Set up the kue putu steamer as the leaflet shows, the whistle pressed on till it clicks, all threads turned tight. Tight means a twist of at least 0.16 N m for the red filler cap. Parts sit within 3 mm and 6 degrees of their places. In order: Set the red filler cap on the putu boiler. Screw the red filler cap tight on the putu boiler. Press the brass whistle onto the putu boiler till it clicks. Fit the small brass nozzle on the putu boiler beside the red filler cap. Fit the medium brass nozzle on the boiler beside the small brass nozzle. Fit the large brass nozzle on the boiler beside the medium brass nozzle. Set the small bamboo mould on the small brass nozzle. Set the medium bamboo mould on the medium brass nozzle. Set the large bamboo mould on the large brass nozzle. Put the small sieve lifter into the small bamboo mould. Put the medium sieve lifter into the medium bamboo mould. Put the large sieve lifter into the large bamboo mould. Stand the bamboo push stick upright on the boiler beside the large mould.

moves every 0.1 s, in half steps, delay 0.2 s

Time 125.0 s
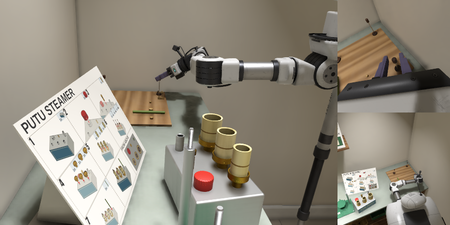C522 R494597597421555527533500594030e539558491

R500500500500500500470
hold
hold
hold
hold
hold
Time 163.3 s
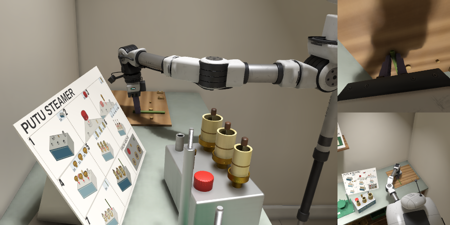C522 R478616534517598501494500600011e539556478

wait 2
R500480500
R503456495
R510436476500498504500
R517426453500494509500e513472428
R519428436498488517500
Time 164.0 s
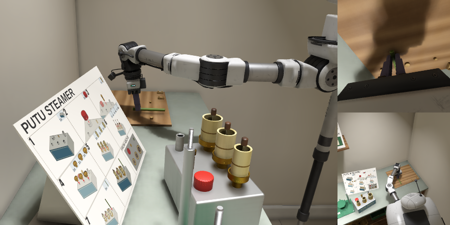C522 R478610533517599501494500600011e539552474

R520438429497484523500
R517446430495480529500
R515454434494480530500
R514458436494480530500
R515460434492480530500
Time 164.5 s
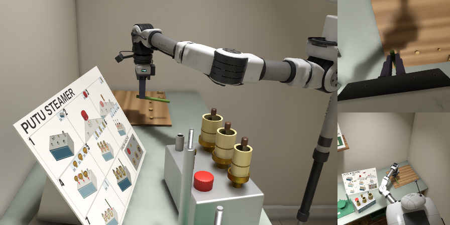C522 R483593516495600499480500598011e548543449

R517462430490478529500
R517462430490478529500
R517460430488480528500
R518460428486480529500e546472453
R519462427484480528500
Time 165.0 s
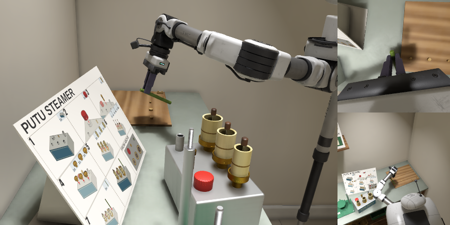C522 R487581497468594487462499592011e561534432

R520464428485480526500
R519464427483478525500
R520464425482478527500
R521464426480480526500
R522464424480480526500
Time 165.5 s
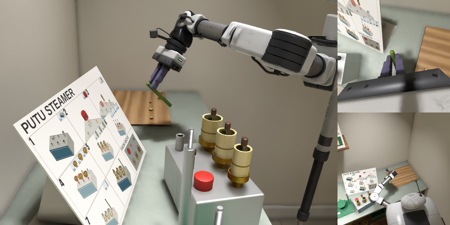C522 R493571477450580466444500583011e574526422

R522464424479478523500
R524464425478478522500
R524466425478480522500
R525466423478480522500
R525466423476478522500
